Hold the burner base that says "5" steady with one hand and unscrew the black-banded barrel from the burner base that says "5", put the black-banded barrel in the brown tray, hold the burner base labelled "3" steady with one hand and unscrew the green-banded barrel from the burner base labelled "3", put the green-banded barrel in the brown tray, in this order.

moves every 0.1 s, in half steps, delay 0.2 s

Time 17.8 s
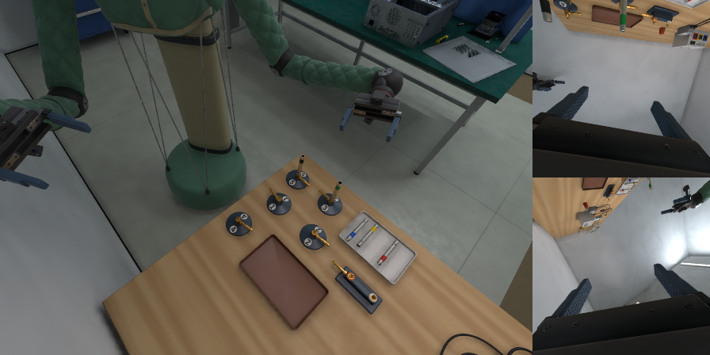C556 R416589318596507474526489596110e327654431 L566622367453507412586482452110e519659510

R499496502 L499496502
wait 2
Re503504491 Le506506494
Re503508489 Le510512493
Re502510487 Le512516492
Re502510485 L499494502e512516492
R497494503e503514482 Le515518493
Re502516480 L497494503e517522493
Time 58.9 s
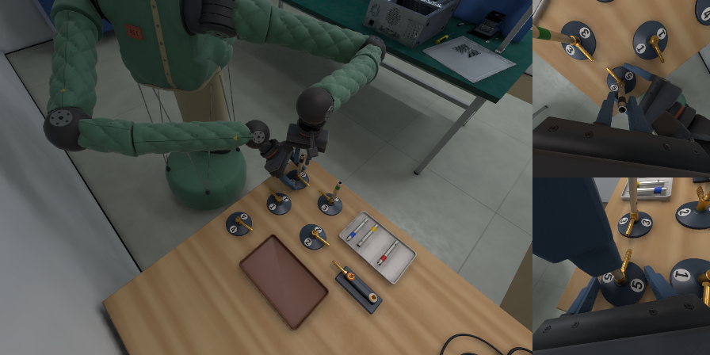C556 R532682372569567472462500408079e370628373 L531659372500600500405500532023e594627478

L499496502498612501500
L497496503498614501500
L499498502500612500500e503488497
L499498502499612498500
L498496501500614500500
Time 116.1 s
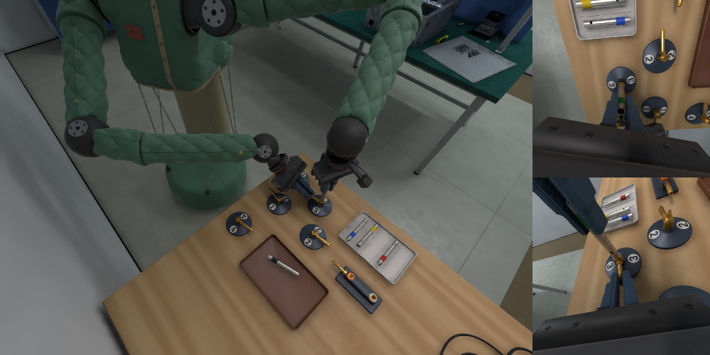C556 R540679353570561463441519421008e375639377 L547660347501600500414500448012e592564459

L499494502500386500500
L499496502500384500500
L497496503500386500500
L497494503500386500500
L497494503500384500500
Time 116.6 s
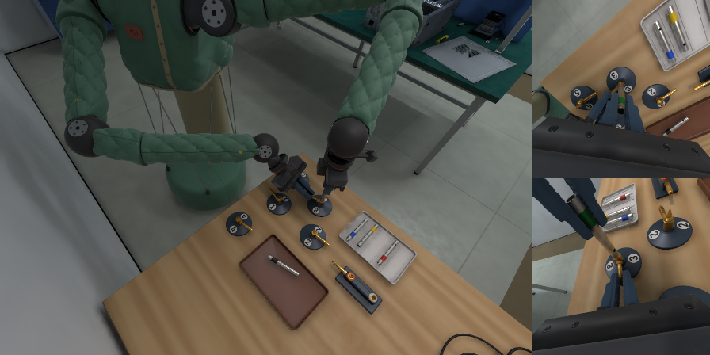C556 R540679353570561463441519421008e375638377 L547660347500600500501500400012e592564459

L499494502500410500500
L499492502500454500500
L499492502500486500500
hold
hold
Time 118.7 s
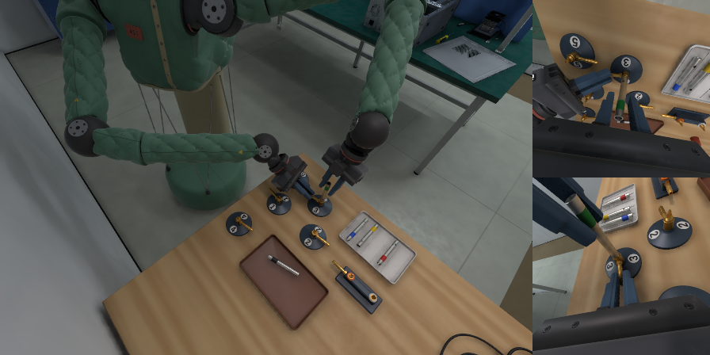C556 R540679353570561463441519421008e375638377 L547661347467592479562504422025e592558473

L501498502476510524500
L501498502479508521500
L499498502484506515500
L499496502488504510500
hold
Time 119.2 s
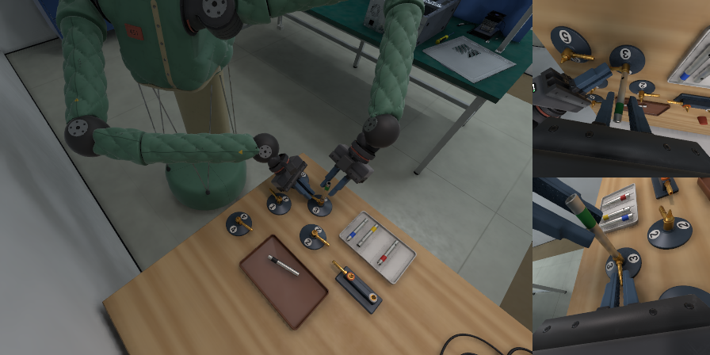C556 R540679353570561463441519421008e375638377 L548661347449579467556501417025e593564480

hold
hold
L499496502500500500475
hold
hold
hold
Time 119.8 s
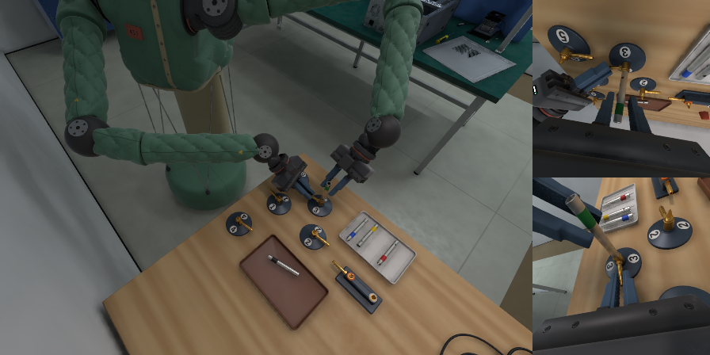C556 R540679353570561463441519421008e375638377 L548661347446576464555500416012e594566482

hold
L497494503
L497490503
L499484502
L499478502
L499470502
L499466502
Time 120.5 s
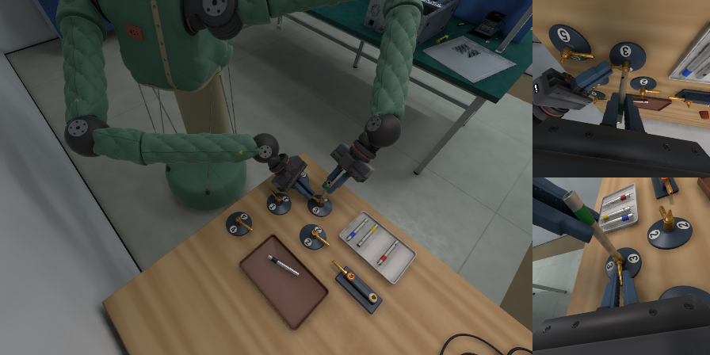C556 R540679353570561463441519421008e375638377 L547660347446576464555500416012e594565482

L499468502
L496476501
L496486501
hold
hold
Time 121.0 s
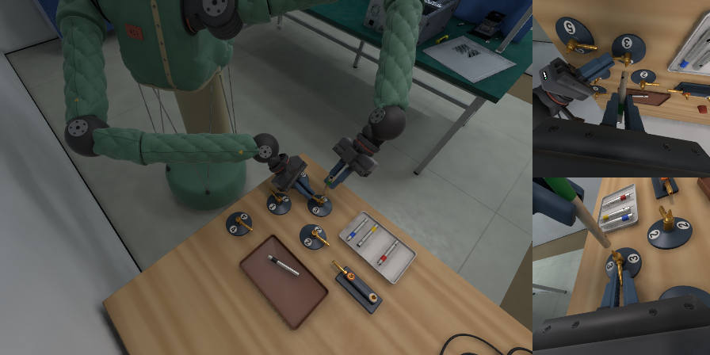C556 R540679353570561463441519421008e375638377 L547653347446576464555500416012e593563484

R499496502500500500513 L498494499499502498500
L494490494496504493500
R497494503 L491488484492506486500
R497492503 L486486475490510480500
R497490503 L481488466488512474500
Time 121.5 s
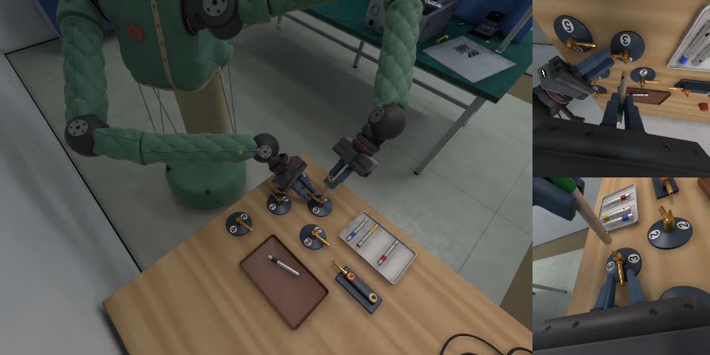C556 R540679353570561463441519421021e375638377 L547652345449578464553495415012e593563483

R497488503 L480488460485514471500
R495484504 L479492458484516469500
R494480506e505484496 L477494457486516469500
R490476507e507484496 L477498457486516469500
R488472508501500502500 L476500455486516467500
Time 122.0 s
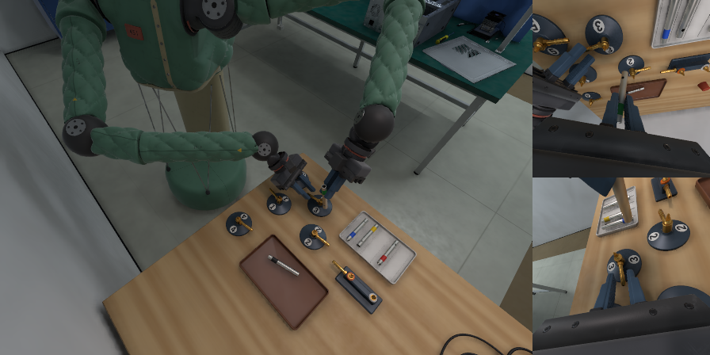C556 R539676353570561463441519421021e374638377 L542651336463584461539476411012e593563475

R485470511501500504500 L477502457488516466500
R481468512501500504500 L477504457490516467500
R477468513504500505500 L478504456490516467500
R475468514504500507500 L476506455491518465500
R471468515505500509500 L477506457491518465500
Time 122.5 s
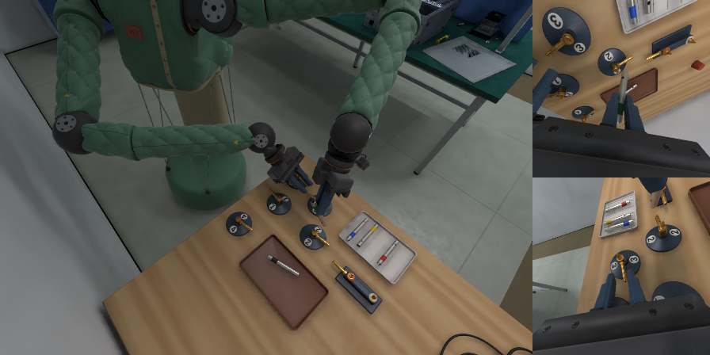C556 R535669355568563463441519422021e371632374 L536653323483588456514458410012e594572460

R467468516505500509500e493464490 L479508458492516467500
R466468519505500509500 L479508458494516466500
R464468519505500511500 L479508458494516466500
R462470520505500511500 L477510457496518466500
R462472518505500511500 L477512459496516466500
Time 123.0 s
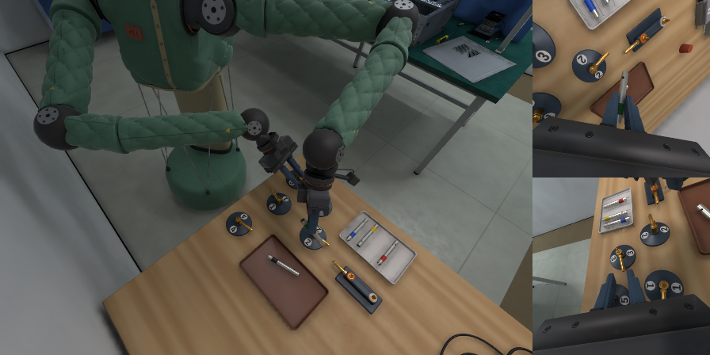C556 R527662359563570466439517423021e366623371 L531656311503588452486453413012e594593446

R460474519505500511500 L477514459498516465500
R460474520507500510500 L479514458498516465500
R458474521507500510500e486472494 L477514459499516463500
R456476520505500511500 L478514461499516463500
R456478520505500511500 L478518461502516464500e461570439
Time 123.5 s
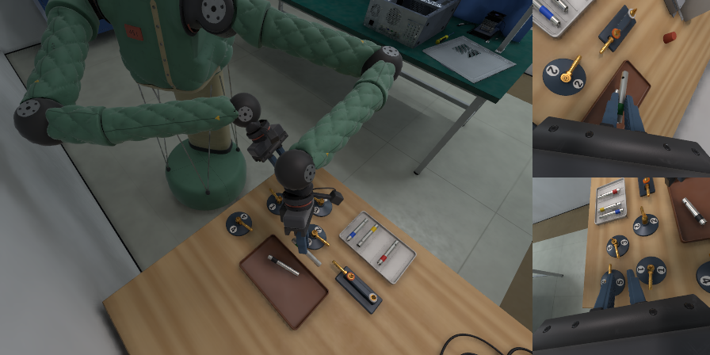C556 R517656363556577470438516423021e360616369 L527660300522583449460460418012e588617431

R456482522505500511500 L480518460502516464500
R458484519505500511500 L480518462504514463500
R462486520505500509500 L479522465504514463500
R467488516505500509500 L481524466504514465500
R469490516504500507500 L482526468504514465500
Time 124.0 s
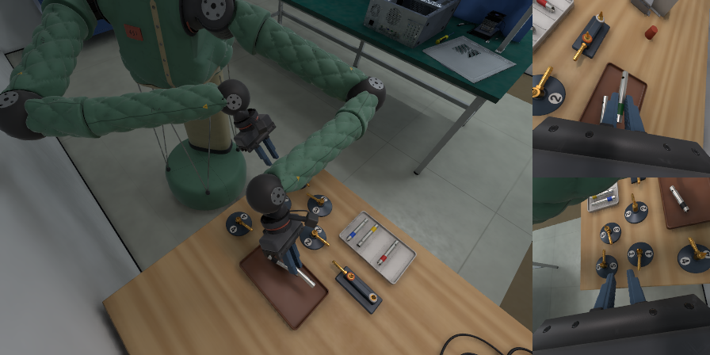C556 R507652367549583473436513424021e355611368 L522665290538576447441476423012e580629419

R474490512504500505500 L486522473505512467500
R480494510501500504500 L488520481505510474500
R486496510501498504500 L492514488502506480500
R490496509 L494508494502504487500
R495496504501500502500 L497502497
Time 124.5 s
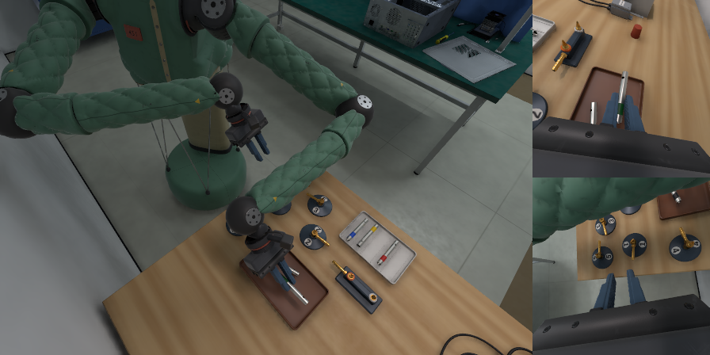C556 R501651370545586475436512424021e351608368 L519672283552566446429497429012e572637410

hold
R499498502
hold
hold
L497502503
L499512502
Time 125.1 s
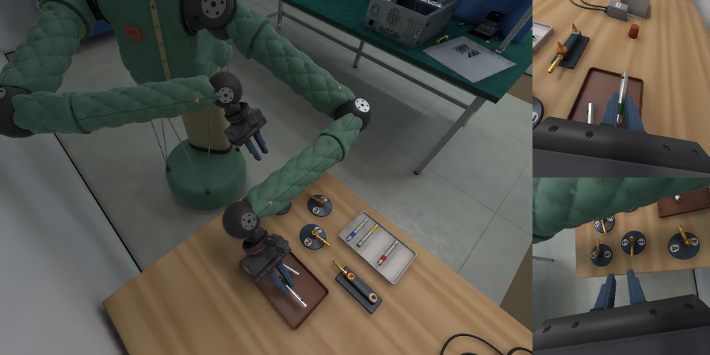C556 R500651370544587476436512424021e351608368 L518673282554564446429500430012e570639408

L499524502498502501500
L499528502
L499524502
L499518502
L499512502
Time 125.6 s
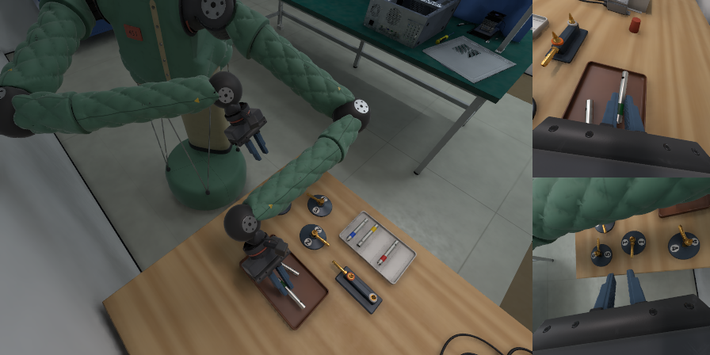C556 R500651370544587476436512424021e351608368 L518679282553564445428499431012e570641409

L499506502
hold
hold
hold
R499496502500500500539 L499494502500500500533
hold
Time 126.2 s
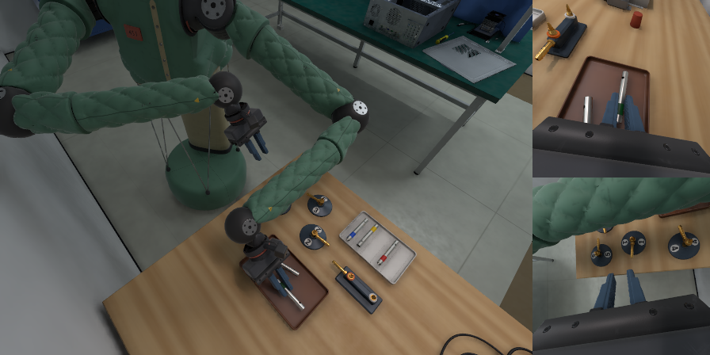C556 R500651370544587476436512424021e351608368 L518682282553564445428500431012e570642409

hold
L499496502
hold
hold
hold
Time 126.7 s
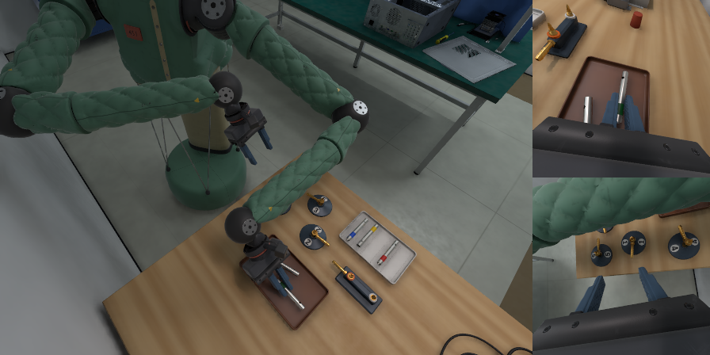C556 R500651370544587476436512424060e351608368 L518682282553564445428500431012e570642409

hold
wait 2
L499494502
L499488502e496498493
L499478502
L499468502502500501500
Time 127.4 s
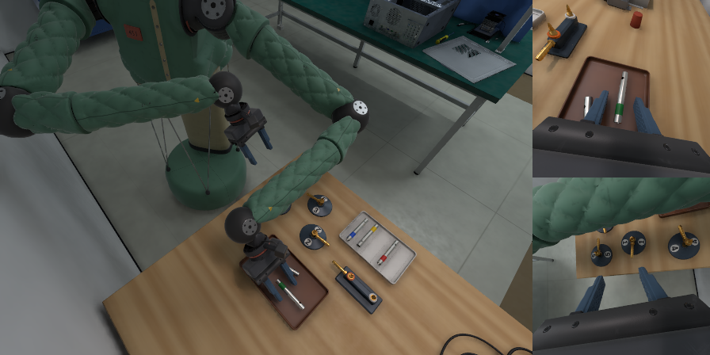C556 R500651370544587476436512424060e351608368 L518681282553564445428500431045e570642409

L496454507506500505500
L495440512509500508500
L492428521512500513500
L490424530517500516500
L487420539520500519500e507472496
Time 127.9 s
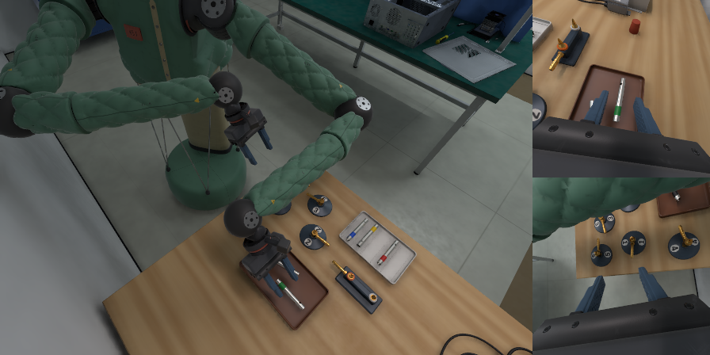C556 R500651370544587476436512424060e351608368 L518671283550569448428500431045e571638409

L483424547521500521500e507470496
L483430549520500519500
L486442544517500516500
L486454536514500512500
L489468526511500509500
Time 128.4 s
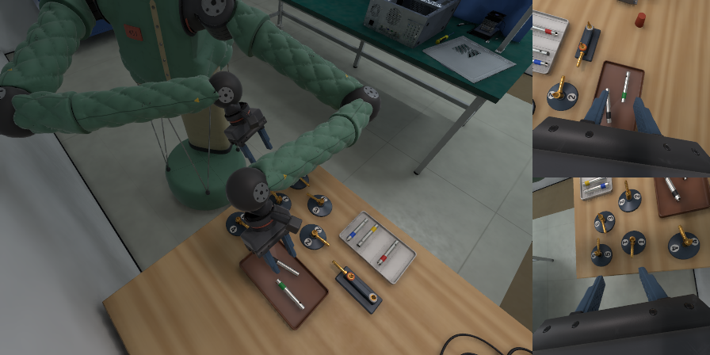C556 R500651370544587476436512424060e351608368 L514652294537585461428500431045e574629410

L494480516
L498490507503498503500
hold
L499498502500500500500
hold
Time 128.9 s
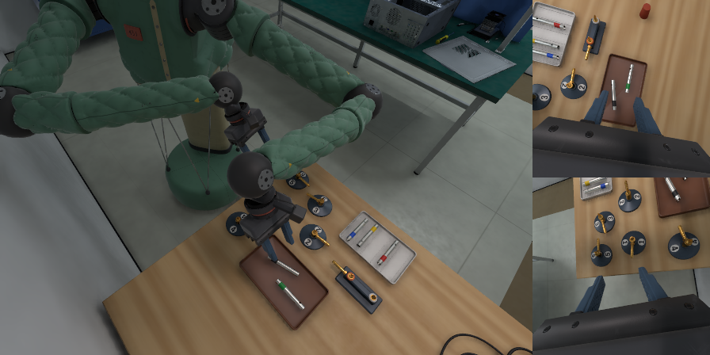C556 R500651370544587476436512424060e351608368 L513648298532588466428500430045e575628409

hold
hold
hold
hold
hold
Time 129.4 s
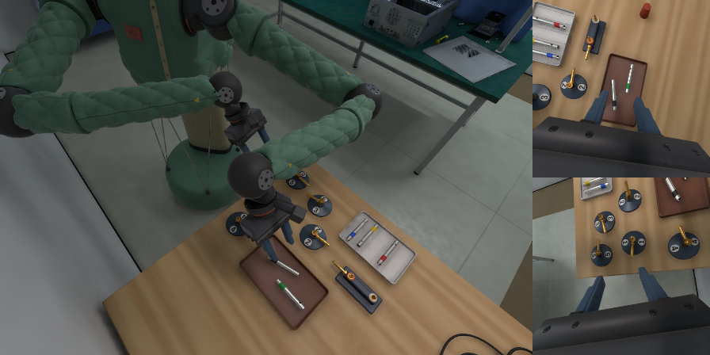C556 R500651370544587476436512424060e351608368 L513648298533588466428500431045e575628410

hold
hold
hold
hold
hold
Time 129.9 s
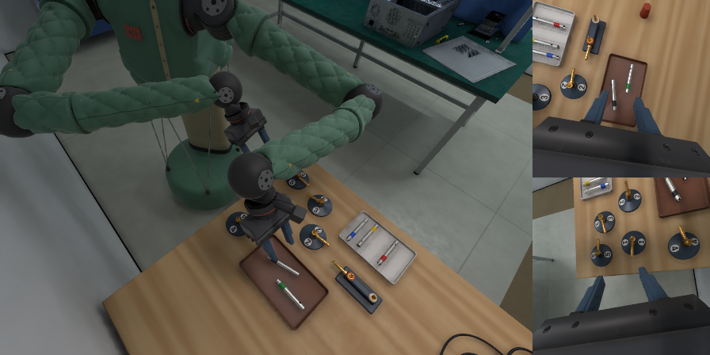C556 R500651370544587476436512424060e351608368 L513648298533588466428500431045e575628410

done
